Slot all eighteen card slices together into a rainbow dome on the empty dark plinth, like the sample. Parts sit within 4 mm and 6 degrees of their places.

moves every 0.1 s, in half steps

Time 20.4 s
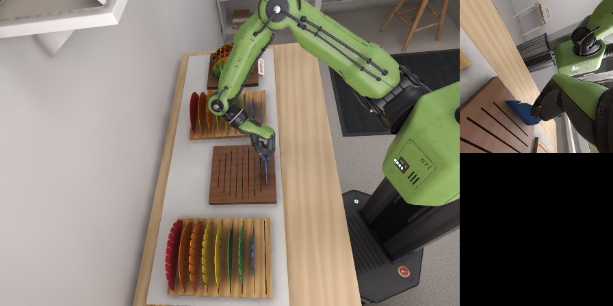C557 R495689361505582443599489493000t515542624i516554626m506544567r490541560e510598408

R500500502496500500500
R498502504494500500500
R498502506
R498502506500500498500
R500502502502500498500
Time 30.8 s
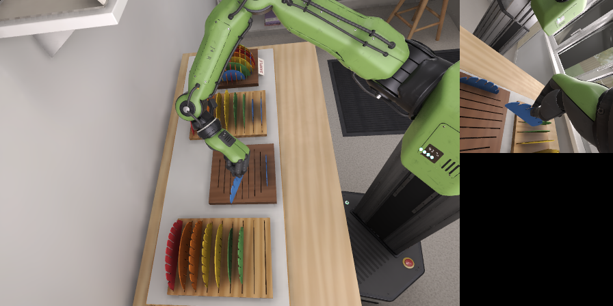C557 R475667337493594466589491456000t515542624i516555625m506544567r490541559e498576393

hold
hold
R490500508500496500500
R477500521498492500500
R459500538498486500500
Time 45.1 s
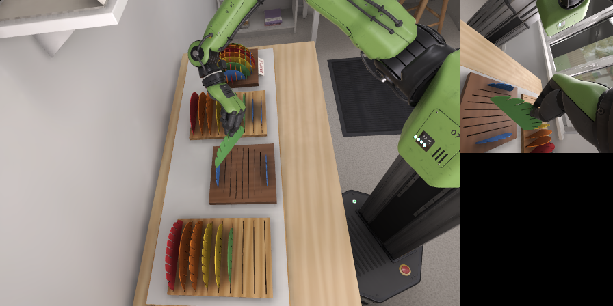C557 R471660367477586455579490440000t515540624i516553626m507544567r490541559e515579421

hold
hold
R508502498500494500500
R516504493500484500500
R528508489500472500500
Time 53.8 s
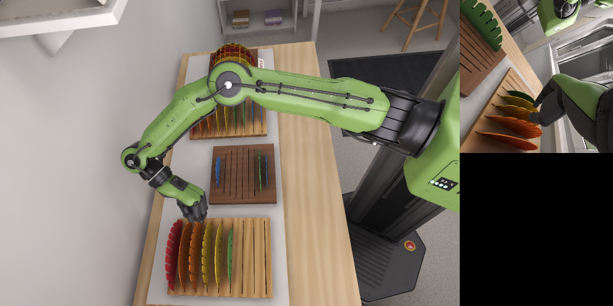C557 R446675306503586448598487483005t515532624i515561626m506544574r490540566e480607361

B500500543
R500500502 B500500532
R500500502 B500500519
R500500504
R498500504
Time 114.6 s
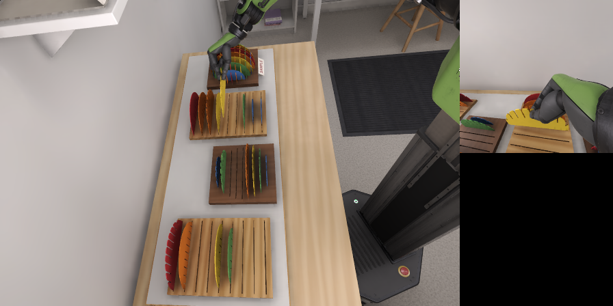C557 R463660426493576435401504516000t515538625i517550625m506543567r490542560e547580449

R504458500e504460500
R504472500e506470502
R502486498e504486500
hold
R498500500t502508497i500499499m500501499r500500499
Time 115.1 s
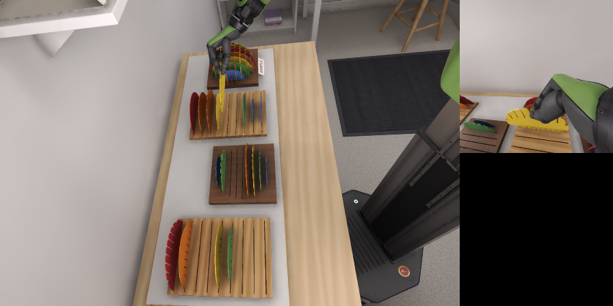C557 R463655426492576436401503517000t515538625i517550625m506544567r490542560e548573449

hold
hold
B500500501
B500500510
B500500528
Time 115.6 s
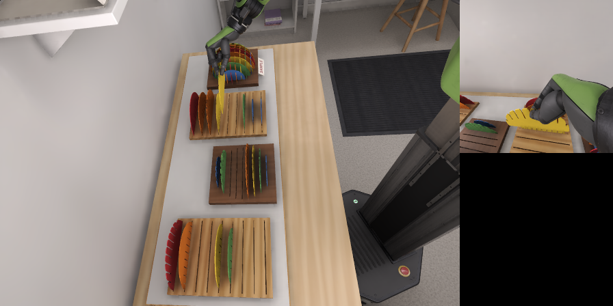C557 R462655424493576436401503515000t515538624i517550625m506544566r490541559e547573448

R498498496 B500500546
B500500556
B500500556
B500500548
B500500532
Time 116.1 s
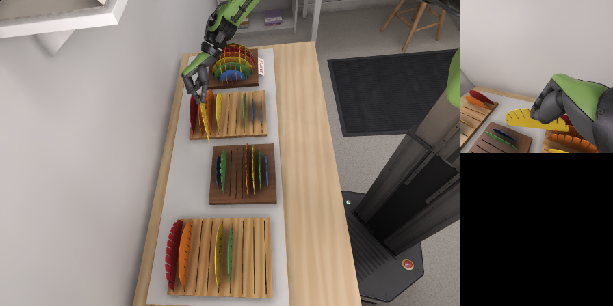C557 R448655397504576435400503497000t515538624i517550625m506544566r490541559e527573435

B500500513
R502500506
hold
hold
hold
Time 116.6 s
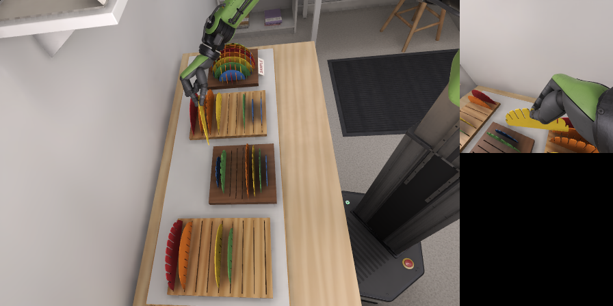C557 R447655394506576435400503495000t515538624i517550625m506544566r490541559e525573434

hold
R503504482500502500500
R507508464502506498500
R514512439502510496500
R523512419502514494500
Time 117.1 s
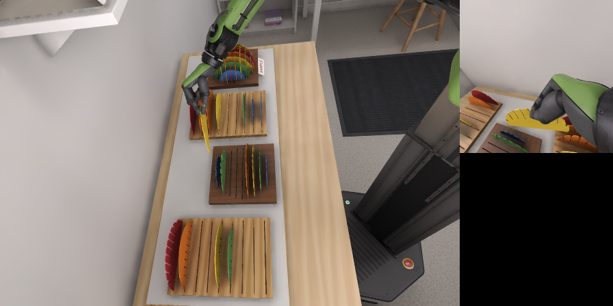C557 R449657384504577436400505501000t515538624i517550625m506544566r490541559e524573434

R535508409504516494500
R543500410504516496500
R549494420502514496500
R550490432502514496500
R538490453502510496500
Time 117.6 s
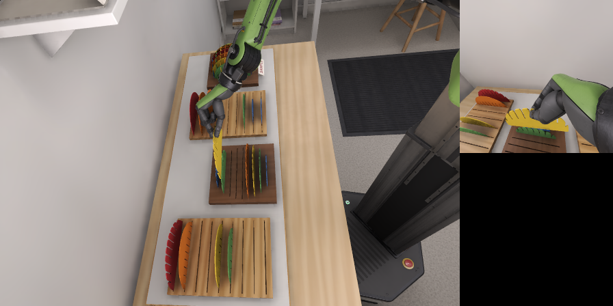C557 R460656365499578438401509513000t515538624i517550625m506544566r490541559e524572433

R527492471502506498500
R513496486
hold
hold
hold
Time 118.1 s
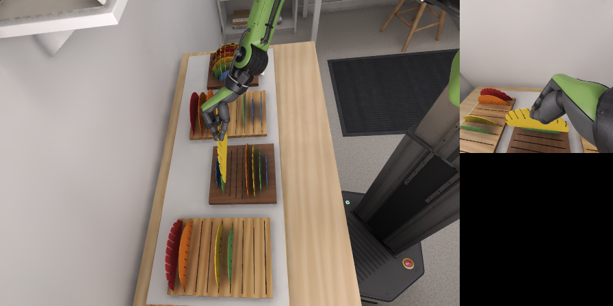C557 R463655361498579438402510516000t515538624i517550625m506544566r490541559e524571433

hold
R500502498
R500514498e500516500
R500532500e500532500
R500546500e506548502
R498556500e512560504
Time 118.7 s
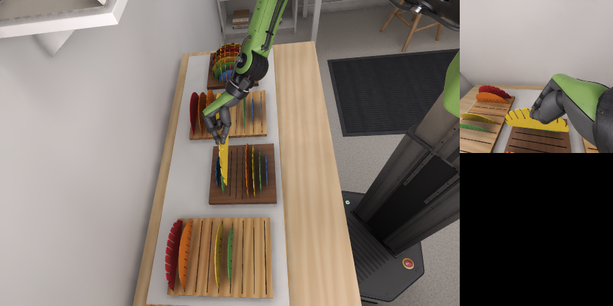C557 R463662361498579438402510516000t515538624i517550625m506544566r490541559e524578433

R498554498500502500500e510558504
R498550496e506552502
R498550494e502546500
R498548496e498542500
R496538496e488530496
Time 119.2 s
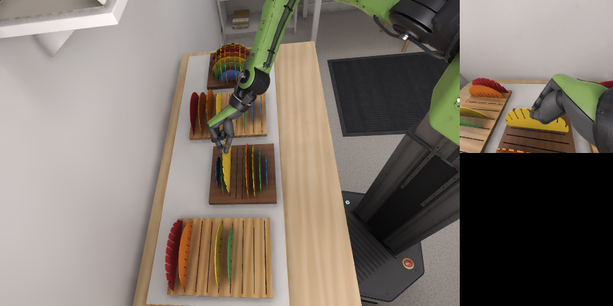C557 R464675361497578438402509517000t515538624i517550625m506544566r490541559e525592434

R498522496e488514494
hold
hold
R502498500
hold
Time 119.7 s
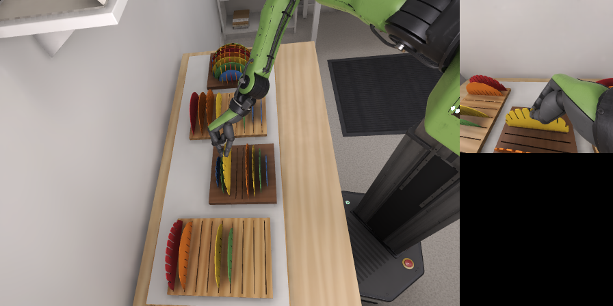C557 R463677361497579438402510517000t515538624i517550625m506544566r490541559e524593433

hold
R500502500500500502500
R504506500500500504500
R506508500500500506500
R506508500502500506500
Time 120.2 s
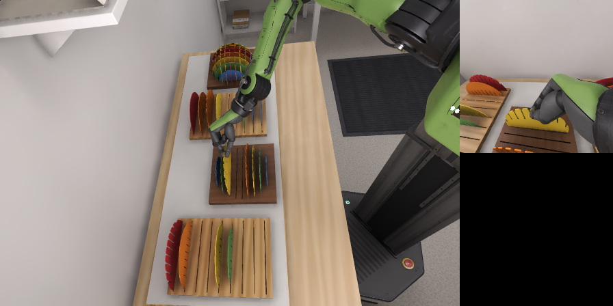C557 R464678361495579438402507517000t515538624i517550625m506544566r490541559e527597434

R506508500502500506500
R506510500500500504500
R504510500500498504500
R504510500500498504500
hold
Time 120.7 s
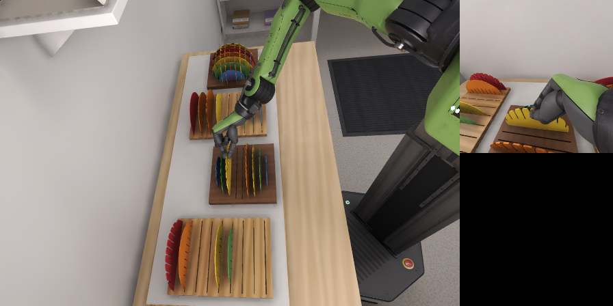C557 R465681361492579439401503516000t515538624i517550625m506544566r490541559e532604435

hold
hold
hold
R500502500
hold
